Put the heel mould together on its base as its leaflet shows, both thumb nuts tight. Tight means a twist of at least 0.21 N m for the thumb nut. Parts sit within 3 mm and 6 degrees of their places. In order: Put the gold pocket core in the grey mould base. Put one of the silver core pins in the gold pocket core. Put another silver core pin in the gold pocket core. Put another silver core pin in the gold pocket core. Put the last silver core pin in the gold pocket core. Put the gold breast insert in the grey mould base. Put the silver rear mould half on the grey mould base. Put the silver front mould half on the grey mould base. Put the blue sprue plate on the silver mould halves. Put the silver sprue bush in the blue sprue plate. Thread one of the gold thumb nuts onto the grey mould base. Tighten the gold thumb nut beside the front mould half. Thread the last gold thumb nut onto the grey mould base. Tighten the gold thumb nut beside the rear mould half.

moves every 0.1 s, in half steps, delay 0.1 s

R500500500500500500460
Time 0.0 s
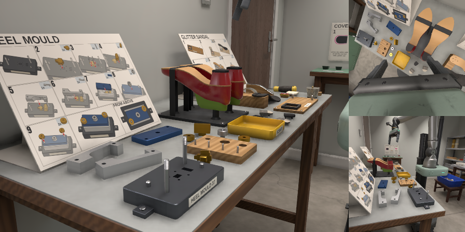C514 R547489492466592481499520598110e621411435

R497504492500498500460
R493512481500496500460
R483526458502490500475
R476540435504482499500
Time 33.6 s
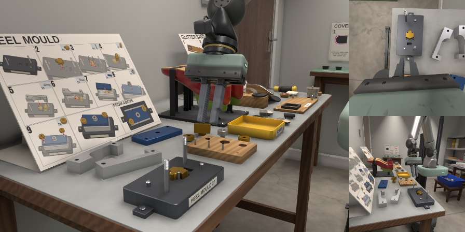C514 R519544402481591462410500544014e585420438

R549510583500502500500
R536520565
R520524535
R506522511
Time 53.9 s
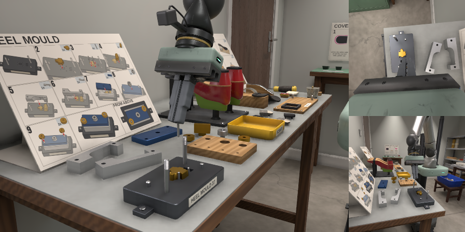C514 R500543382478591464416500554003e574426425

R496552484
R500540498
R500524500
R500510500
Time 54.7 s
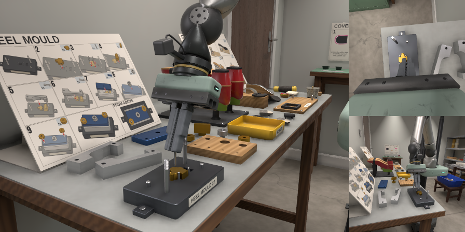C514 R500552380477591464416500554003e568431425

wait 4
R500502500
R500506500
R500508500
R500510500
R500510500
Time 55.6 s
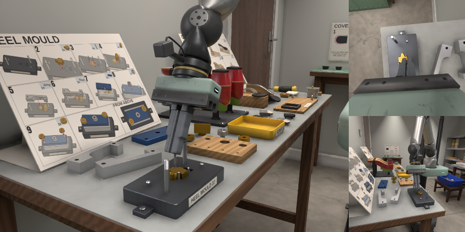C514 R500553380477590464416500554003e567431425

R500510500
R500510500
R500510500
R500510500
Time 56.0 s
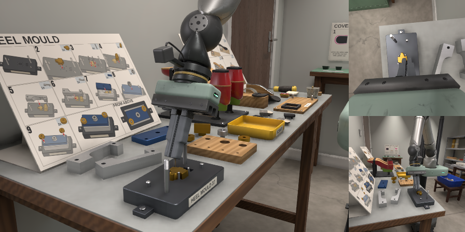C514 R500555380477591464416500554003e565433425

R500508500
R500508500
R500510500
R500508500
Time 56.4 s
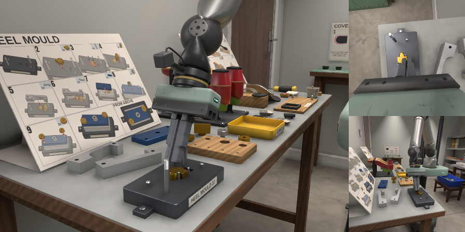C514 R500557380477591464416500554003e564434426

hold
hold
R500500500500500500511
hold
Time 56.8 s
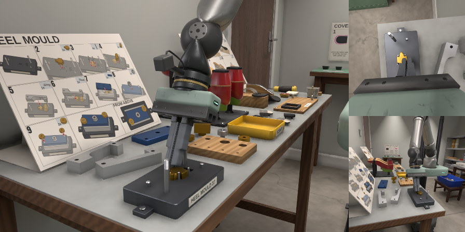C514 R500558380477591464416500554003e563434426

hold
hold
hold
hold
R500486500500498500500
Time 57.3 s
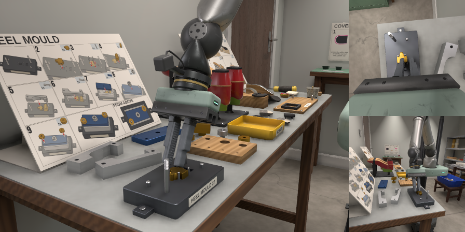C514 R500558380477591464416500554014e563434426

R502468500500490500500
R505448505500470500500e522482523
R508440515500448500500
R515452534500434500500
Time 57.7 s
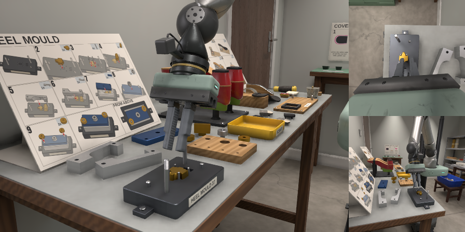C514 R501548381485591460406500534014e568431430

R519472544500430500500
R520488550500428498500
R520496552500426498500
R520500550500426500500
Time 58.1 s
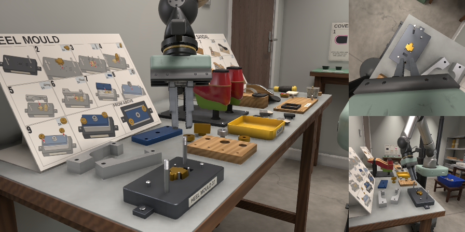C514 R505544392509591458402500479014e566433439

R517502548500428500500e478524530
R517502546500428498500e478526526
R515500546502428498500e478522516
R515500546502428500500e481518509
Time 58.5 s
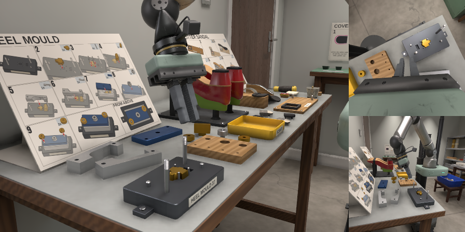C514 R509544402530591470428500430014e561438444

R515502546500428500500e485516506
R515502546500428500500e488514504
R513500545500428500500e492510501
R511500547500428500500e494506501
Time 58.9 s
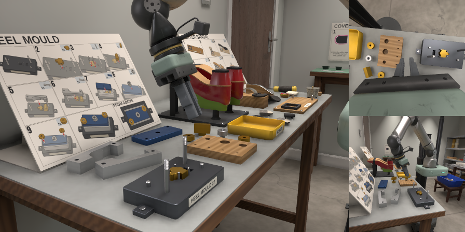C514 R512544412541591489476499403014e559441445

R510500549502428500500e498502500
R510500549502428500500e502498502
R509500547500428500500
R510500549500428500500
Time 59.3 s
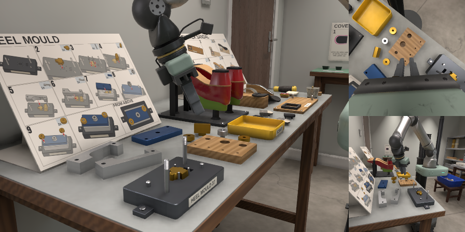C514 R514544423540591513531499405014e559440446

R508498551502428500500
R506498554502428500500
R506502554500428500500e529478516
R507504558500428500500e532478521
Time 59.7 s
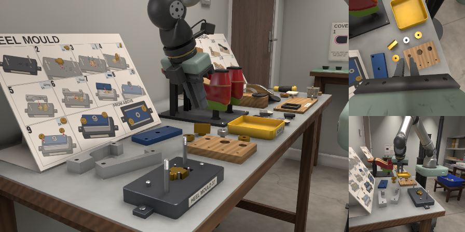C514 R516544435527591532577500436014e564436448

R507510560500430500500e533478519
R506522552500442500500e525486516
R505530544500454502500e515494516
R502528528500470502500
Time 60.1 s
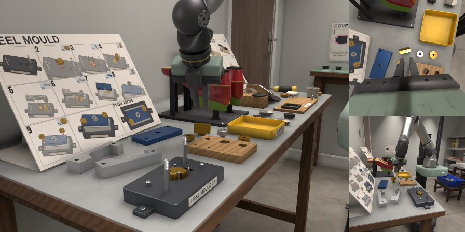C514 R517549447510591541597500477014e570433452

R502520516500484500500
R501512506
hold
hold
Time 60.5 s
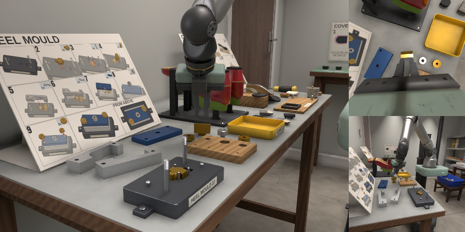C514 R518552449507591542599500483014e570433453

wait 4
R501504504500500500540
R501510506500500500540
R502520510500500500533
R502528514
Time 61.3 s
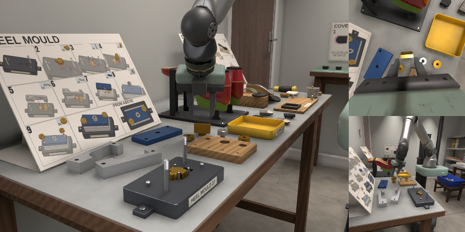C514 R518553450507591542599500484054e568434453

R503536518
R503538518
R502528514
R501518508
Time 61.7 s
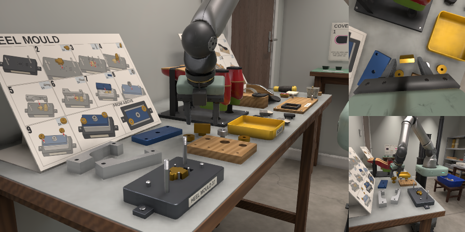C514 R518561454507591542599500483058e565438455

R501508504
R500502502
hold
hold
R500500500500502500460
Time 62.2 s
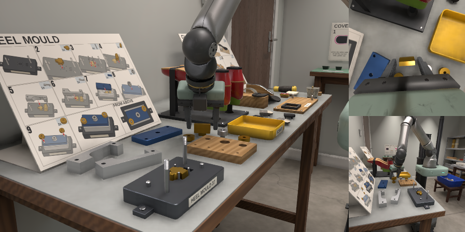C514 R519562454507591542599500483058e565438455

R500500500500502500460
R500500500500500500460
R500500500500500500490
R500492500500500500490
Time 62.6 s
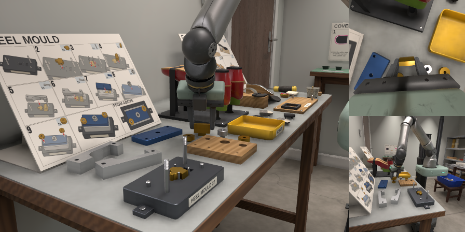C514 R519562454507591541599500483042e564438455

R500478500500500500490
R500450500e531474501
R500418500e550460496
R499404492e554454486
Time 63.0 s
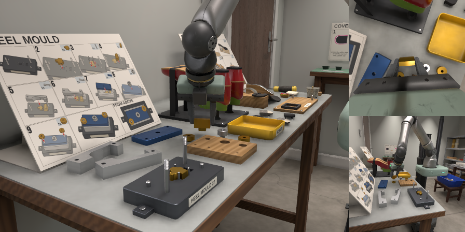C514 R518555454507591541599500483042e571433455

R496412476e545462479
R492436449e520480473
R487468417e489498469
R485490399500512500500e464514465
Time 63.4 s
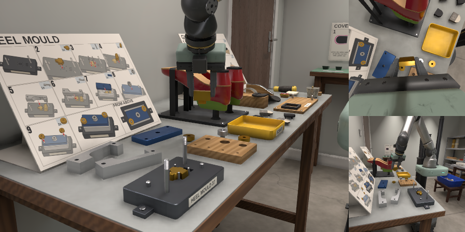C514 R517538446507591541598500483042e576427449

R487498403500532500500e452526467
R493500418500552500500
R498500436500566500500
R498500448500574500500
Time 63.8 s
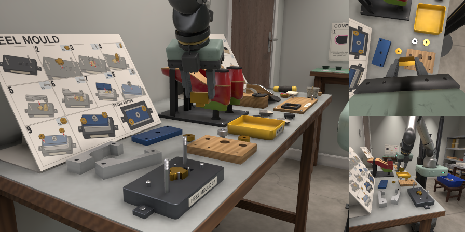C514 R515537426519591538589500455042e566433442

R499500456500576500500
R500500458500574500500e475520498
R500500460500574500500
R498500460500576500500
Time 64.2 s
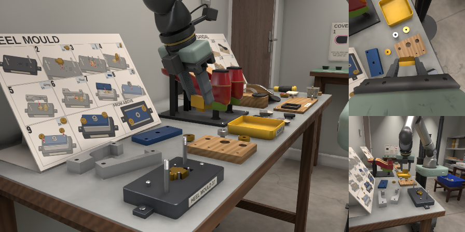C514 R515537416537591521550500413042e561437441

R498498460500574500500
R496498462500574500500
R494500462498574502500e505498507
R494500460498574502500e509494509
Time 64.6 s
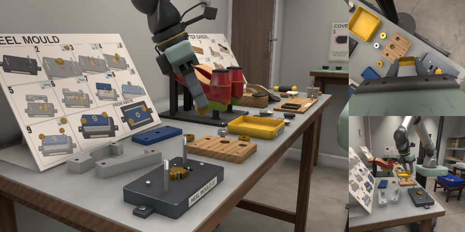C514 R514537407542591498494501400042e561438441

R494498462500576500500e513488504
R492498463500576500500e516484502
R491500465500574500500
R488498463498574500500
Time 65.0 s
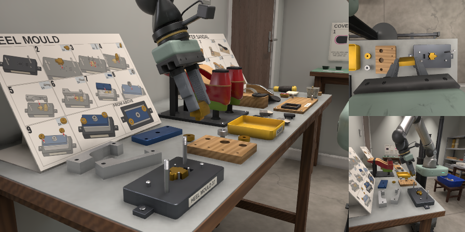C514 R513538399534591475440500420042e564435441

R488498463498574500500
R489500465500574500500
R489502465500574500500
R488506463500574502500
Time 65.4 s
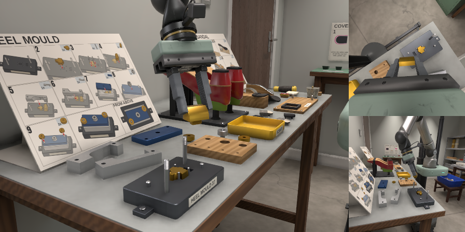C514 R510538390515591460406500466042e570429437

R487514468500574502500e523482478
R488526474500574500500e515488477
R489536483500574500500e508494472
R492542489500564500500
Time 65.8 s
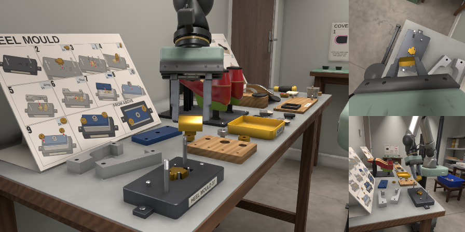C514 R507542384491591459403500523042e573427432

R496544499500552500500
R498538502500536500500
R500526500
R500516502
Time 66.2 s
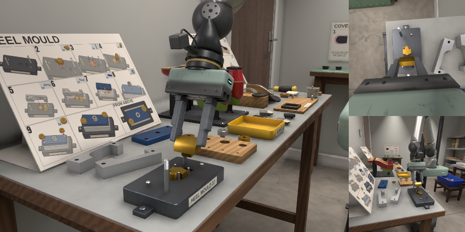C514 R506551383477591464416500555042e571428428

R500506500500500500500
hold
hold
hold
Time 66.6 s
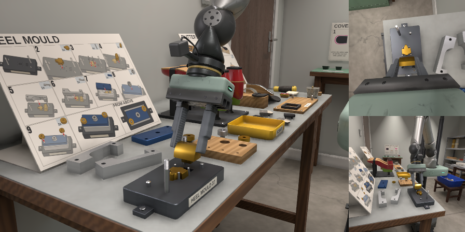C514 R506553383477591465416500555042e570429428

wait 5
R500502500
R500506500
R500508500
R500508500
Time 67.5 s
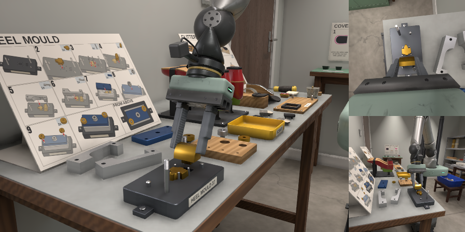C514 R506554383477591465416500555042e569429429

R500508500
R500508500
R502510500
R502510500
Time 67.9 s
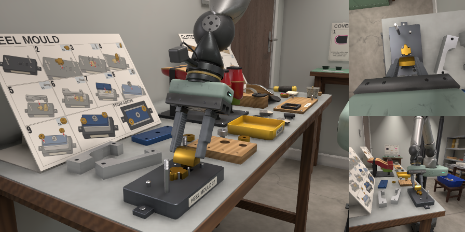C514 R506556383477591465416500555042e568430429

R502508500
R502510500
R500514500
R500500500500500500500
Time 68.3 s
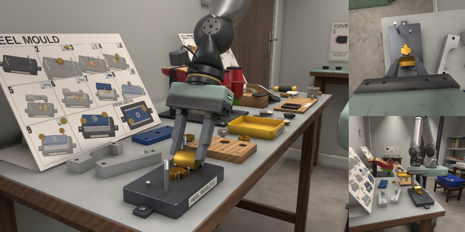C514 R506556383477590464416500554042e567431430

hold
hold
hold
hold
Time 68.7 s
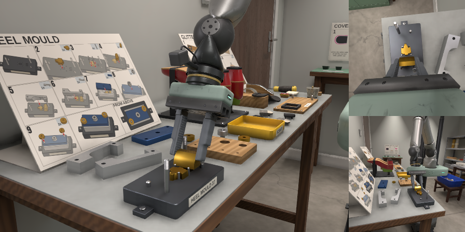C514 R506556383477590464416501554042e567431430

hold
hold
R500498500
R500496500502500500500
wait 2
R502498500
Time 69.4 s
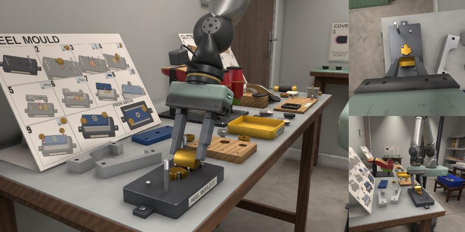C514 R506556383478591465416500554042e568431429

R502500500
R502502498500500502500
hold
R504502497
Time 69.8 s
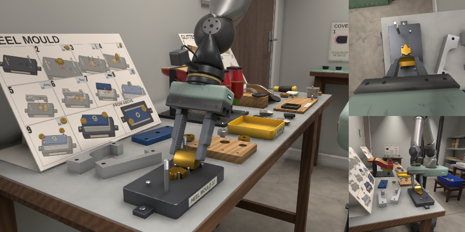C514 R506556383477591465416499554042e568431429

hold
R504502499
hold
R504502501
R502504502
hold
R500504500
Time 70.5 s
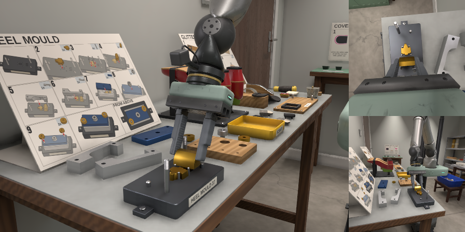C514 R506556383477591465416500554042e568431429

hold
R500504498
hold
R502506498
R502510498
R502516500
R500500500
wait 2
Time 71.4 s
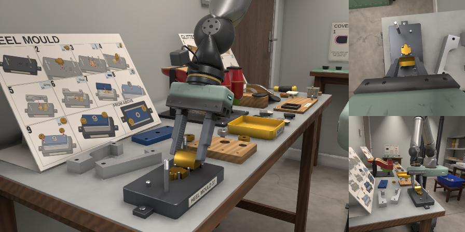C514 R506556383477591465416500554042e568431429

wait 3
R502500500
R502498500
R502496500
hold
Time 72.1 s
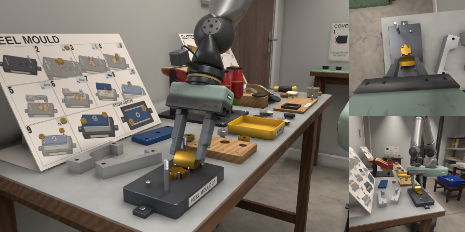C514 R506556383477591465416500554042e568431429

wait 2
R502500498
R501502496
hold
R503502495
hold
R506502497
R506502499
R504504501
R504504501500500500500
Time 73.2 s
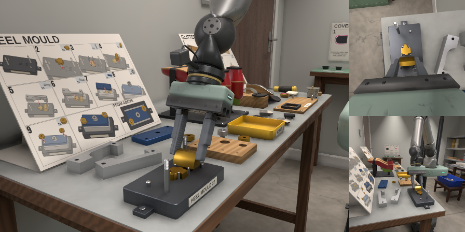C514 R506556383477591465416499554042e568431429

R502504502
R500504500
R500504498
hold
R499504496
R501506496
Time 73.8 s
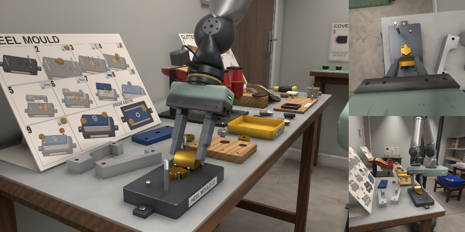C514 R506556383477591465416499554042e568431429

R502510498
R502516498
R500500500
hold
hold
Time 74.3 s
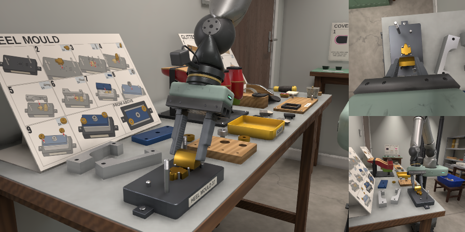C514 R506556383477591465416499554042e568431429

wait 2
R502500500
hold
R502502498
hold
R502504498
hold
R502506500
R502506500500500500500
R500504500
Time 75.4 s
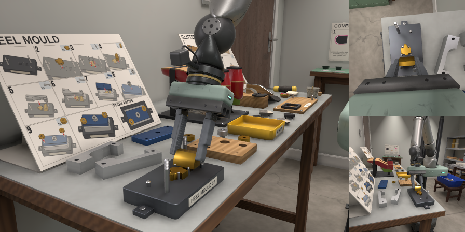C514 R506556383477591465415499553042e568431429

R500504500500498500500
hold
R500504500
hold
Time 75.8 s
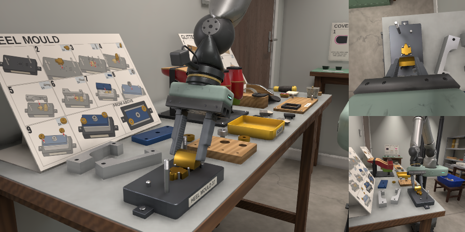C514 R506556383477590464415500552042e567431430

R498504500
R500504500
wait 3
R500506500
hold
R502504500
hold
R500504498
R499504496
hold
R497506496
R496504499
hold
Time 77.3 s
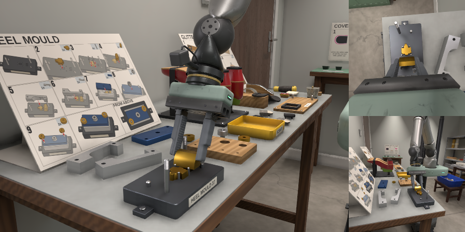C514 R506556383478591464415500553042e567431429

R496504499
R496504501
R494504503
R497504505
hold
R499504504
